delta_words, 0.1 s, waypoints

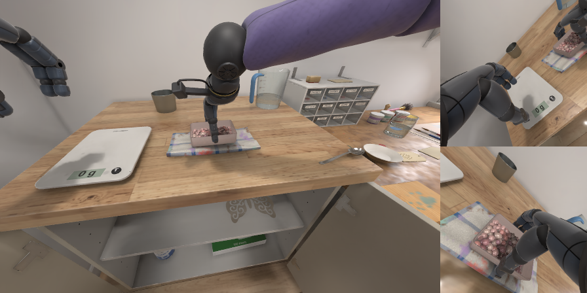R -20 191 350, 1 100 0, -15 0 99, 76, tips 16 -9 105, 26 82 107, 7 82 107. L -258 59 203, -1 100 0, 6 0 -100, 60, tips 17 -2 106, 26 -78 107, 7 -78 107. Head -9 36. Camera 235, 0 58 81, 100 0 0

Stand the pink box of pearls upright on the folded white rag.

R down 4 cw 1 close 15t500513503i500490500m500494500 L right 1 tipaway 0 close 1t500500500i500500500m500500500 E500500
